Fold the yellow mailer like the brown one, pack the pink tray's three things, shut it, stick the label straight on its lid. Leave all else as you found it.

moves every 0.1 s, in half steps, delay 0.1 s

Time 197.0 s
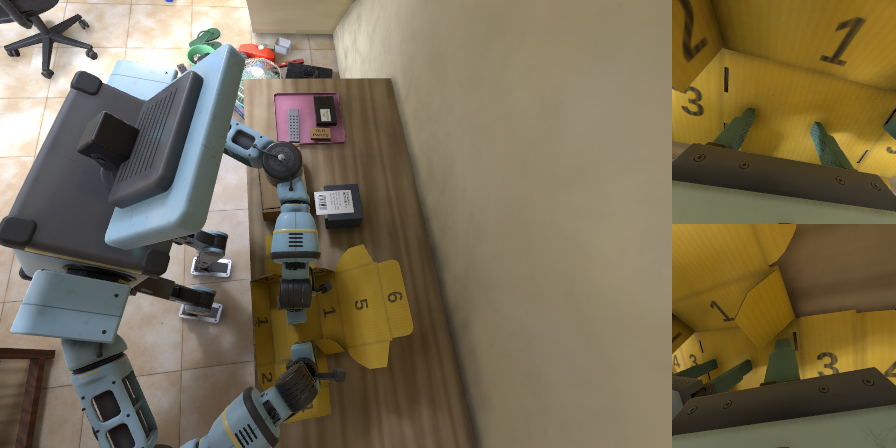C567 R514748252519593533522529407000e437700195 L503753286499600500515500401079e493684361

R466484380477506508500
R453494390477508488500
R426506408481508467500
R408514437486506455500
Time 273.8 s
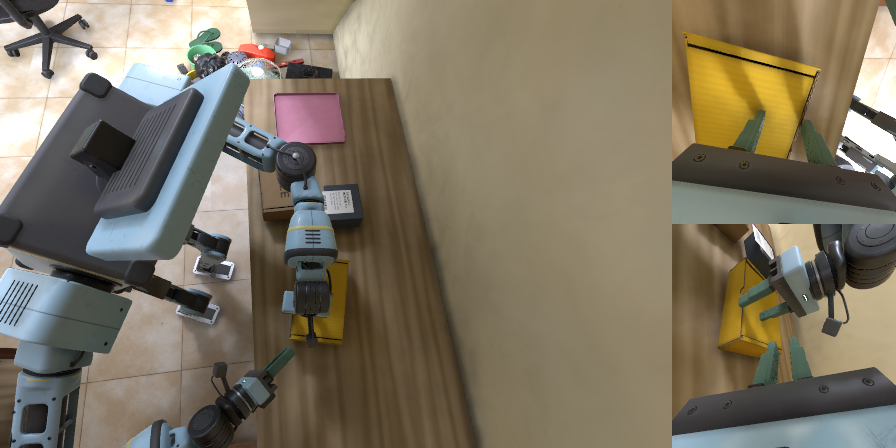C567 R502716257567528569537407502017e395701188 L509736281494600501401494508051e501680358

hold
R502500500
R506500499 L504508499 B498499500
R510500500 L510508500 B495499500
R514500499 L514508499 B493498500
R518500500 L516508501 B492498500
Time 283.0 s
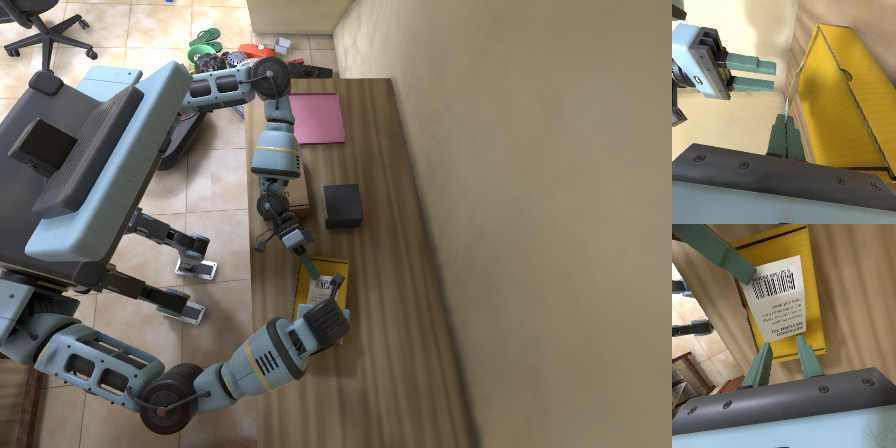C567 R519719278501598517600500491048e452684235 L517721300555525420502595531000e483671412

R503524516 L500556518
R503520514 L500552516
R503516512 L496540511
R501510506 L499522506
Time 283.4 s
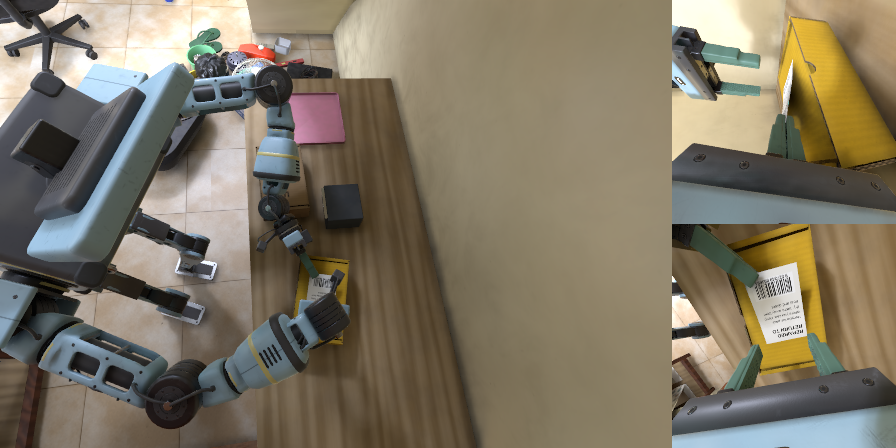C567 R520724281501598517600500491064e453686237 L517732303555524420502595531000e483680415

hold
R500500500
hold
hold
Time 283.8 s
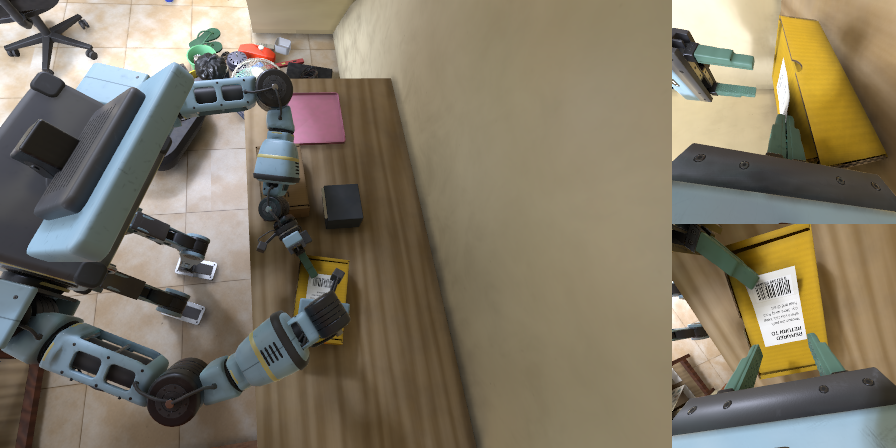C567 R520724281501598518600500491064e453687237 L516733304555524420502595531000e483681415

hold
R500518508500500500470 L500500500500502500500
R501536512 L502500502
R502548510 L502500502500502500500
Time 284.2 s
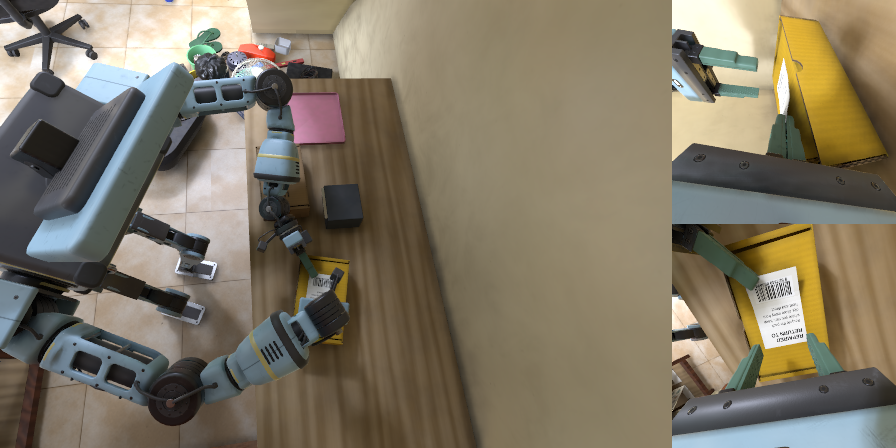C567 R520728283501598518600500491047e453689238 L517733304554525419503595531000e483681415

R501546504e498516502
R500542502
R500532500 L498500498500500500510
R500522500 L498500500
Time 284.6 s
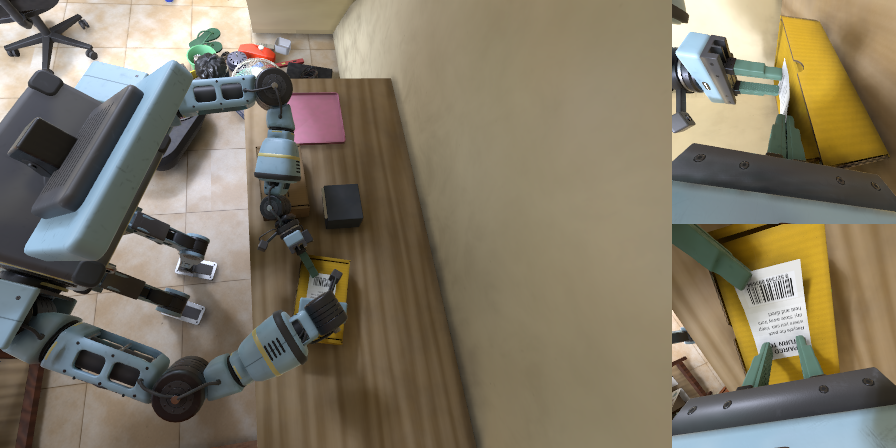C567 R520736284502598518600499491034e452692238 L517733304554524419503595531001e483681415

L498494500
L494496511
L484494528
L465482557e479478556
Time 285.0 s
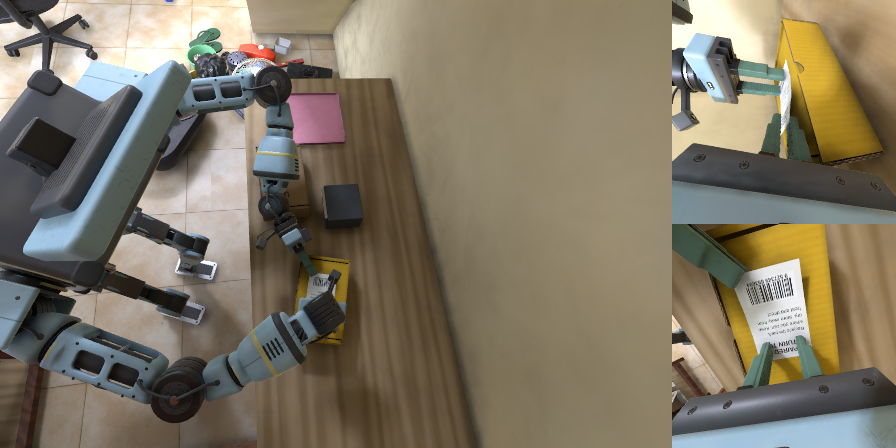C567 R520736284503598517600499491033e452692238 L515732307553524419503595531010e482680418

R498514500 L450464581
R498494500 L448438581
R499474506 L455422567e446462590
R504474536 L472446539e461482558
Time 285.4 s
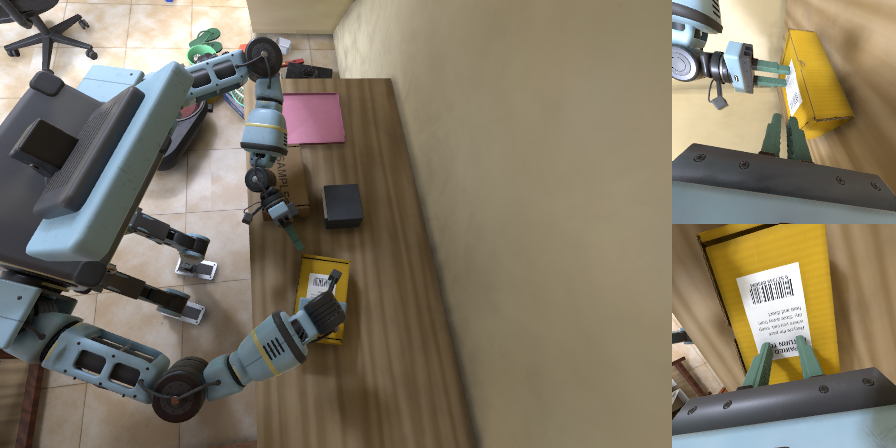C567 R520734284502598517600500491034e452691238 L504720323554525419503595531010e472672437

R505494562 L488480513e486494519
R505524550
R502538518
R498528502
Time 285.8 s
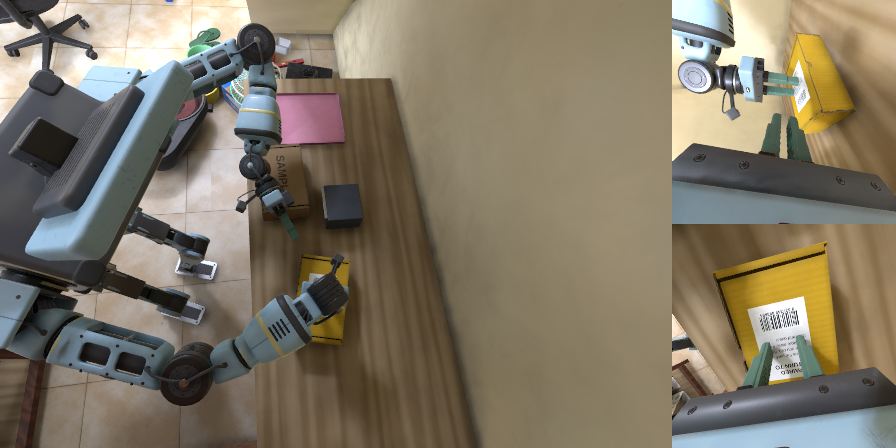C567 R521736293502598517600500491033e454692245 L503717325553524419503595531010e471671439

R498514500
R498494500
R499476506
R503474534
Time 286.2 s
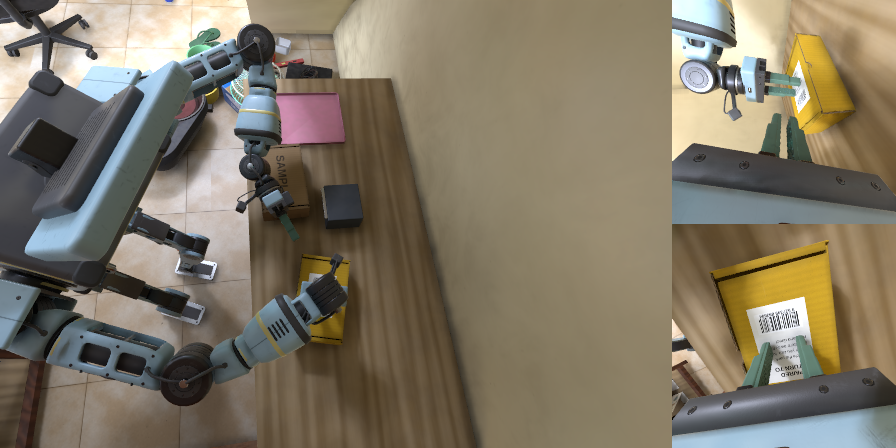C567 R521734294502598517600500491034e455691245 L503718325553525419503595531010e471672439

R505492558
R502522549
R502540520
R500530502
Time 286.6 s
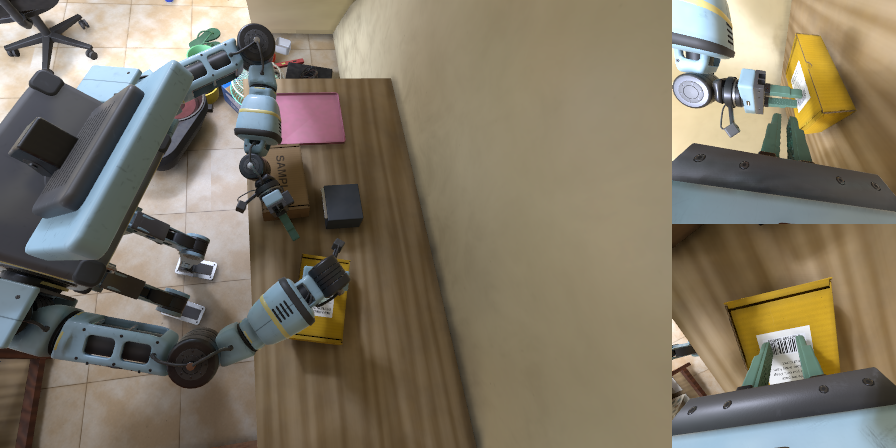C567 R522736303502598518600500491033e456692252 L503717325553524419503595531010e471671439

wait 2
R500518498
hold
L504500501
hold
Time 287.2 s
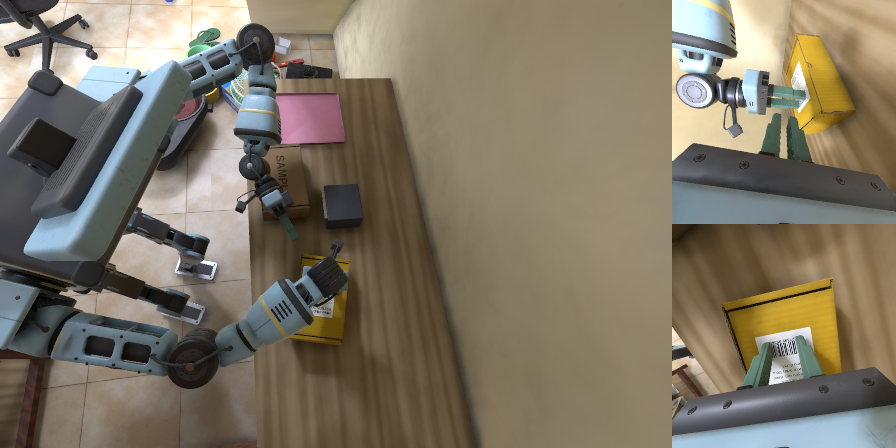C567 R522736303503598518600499491034e456692252 L503717325553524419503595531010e471671440

hold
L504502499
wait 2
R500490498499500504536e503484503 L501494504500500500540
R498462492 L498486511500500500540
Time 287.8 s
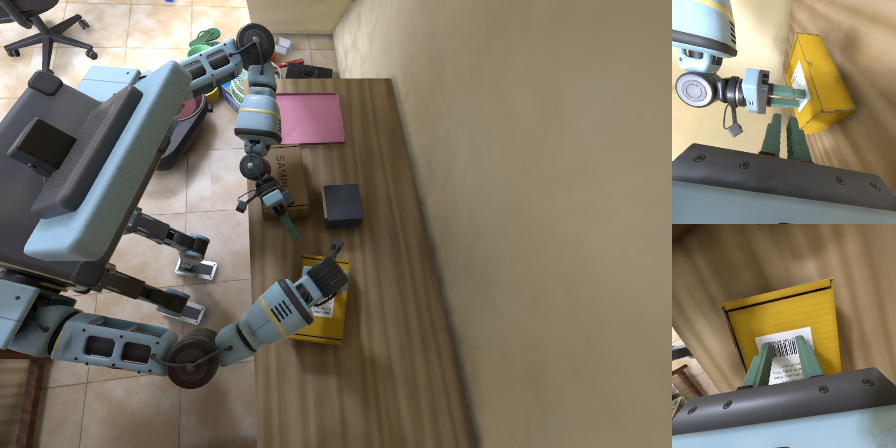C567 R522736303503598517600499491034e456691252 L503717325553524419503595531010e470671440

R490436465 L496476519500500500540
R478430435 L494472522500500500540
R471440412 L494470522500500500530
R469454404 L494472520
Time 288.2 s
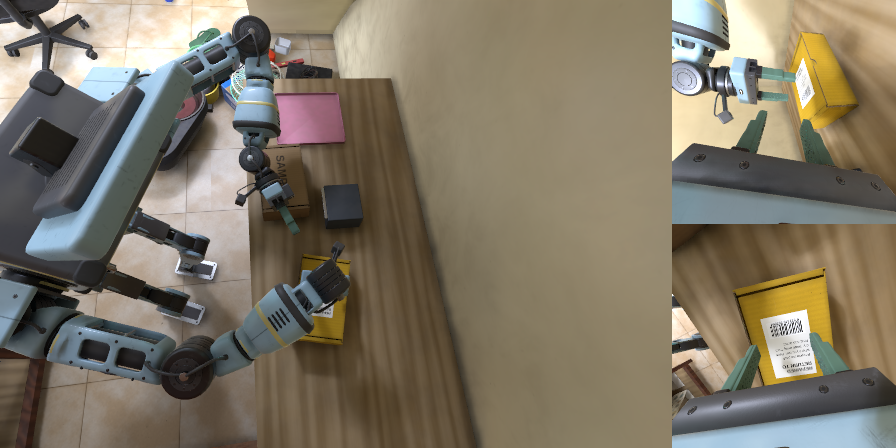C567 R519723293502599517600500491070e454685241 L502712329553524419503595531061e465668445

R470462400e466488417 L496478517e481496525
R468466402e463486424 L497484513e483504516
R474472420e469490441 Le492504512
R481480443e477494462 L500496502
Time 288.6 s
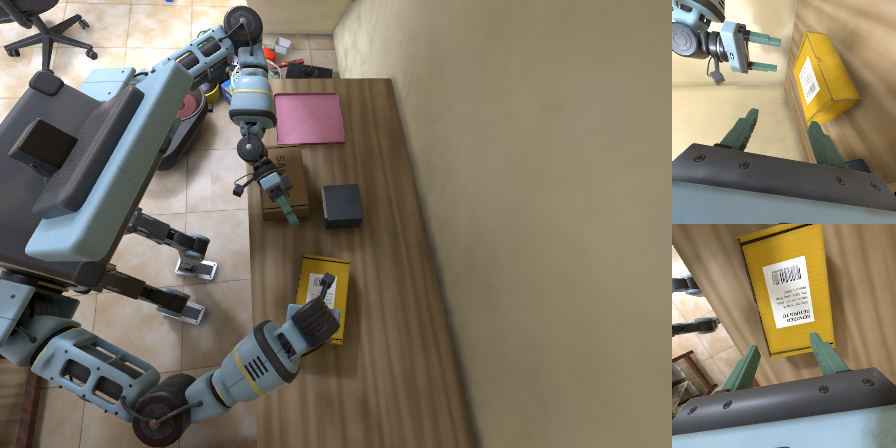C567 R512715272502599517600500491070e447683225 L501707332553524419503595531070e462668449

R491490467e485498479
Re494498493
hold
R500500502500500500500
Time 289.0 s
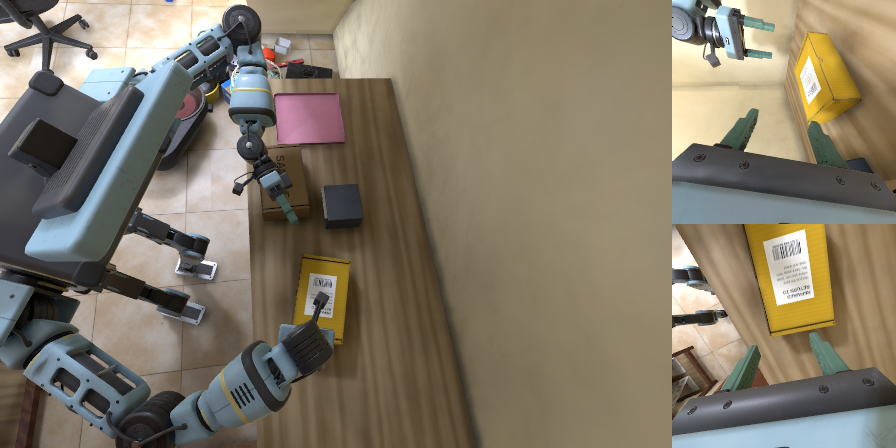C567 R510713266501599517600500491070e445683223 L502707333553524419503595531070e462668449

hold
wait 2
L498500500
hold
hold
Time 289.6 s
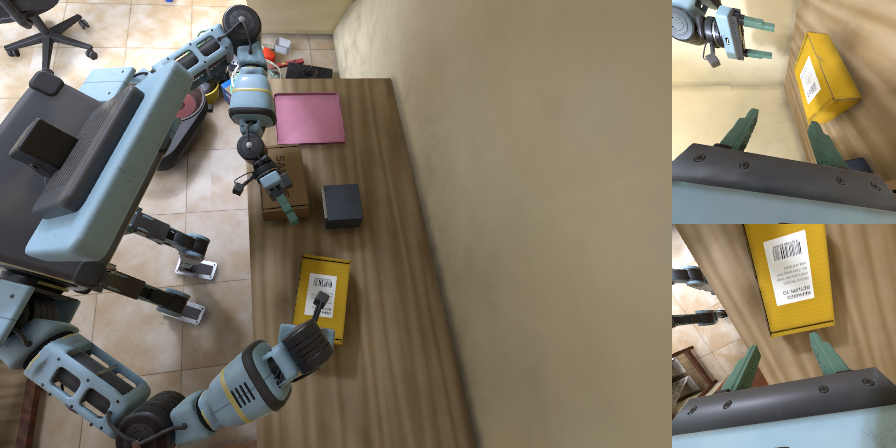C567 R510713266501599517600500491070e445683223 L501707333553524419503595531070e462668449

hold
hold
hold
hold
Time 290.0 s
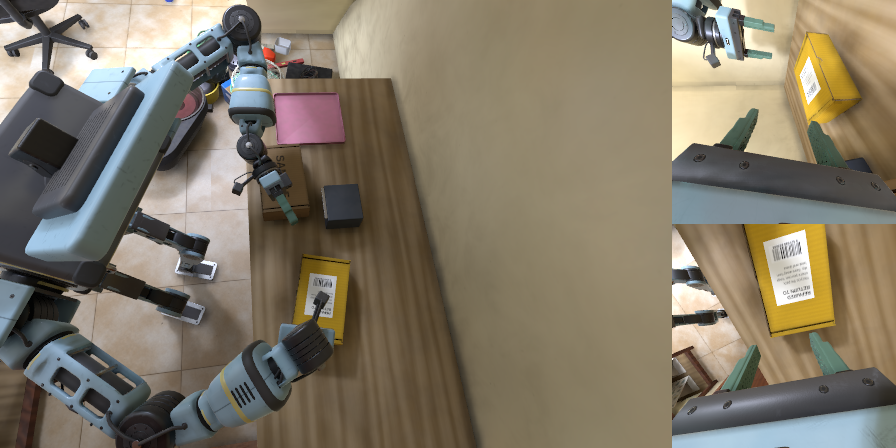C567 R510713266501599517600500491070e445683223 L501707333553524419503595531070e462668449

hold
hold
hold
hold
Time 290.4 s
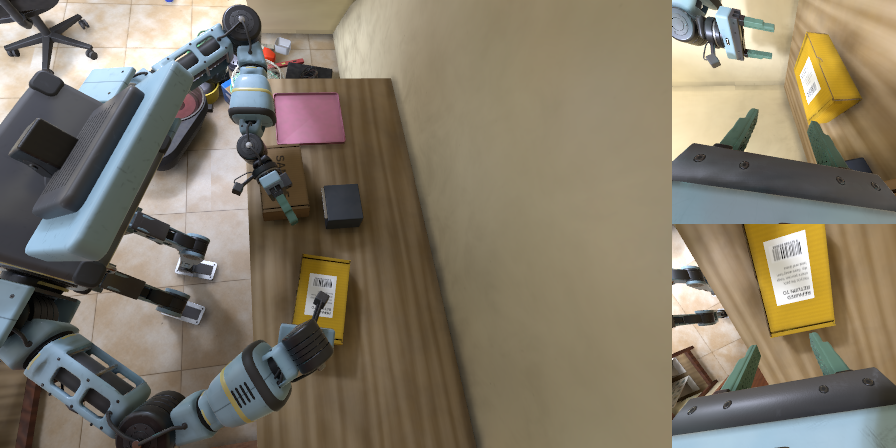C567 R510713266501599517600500491070e445683223 L501707333553524419503595531070e462668449

done
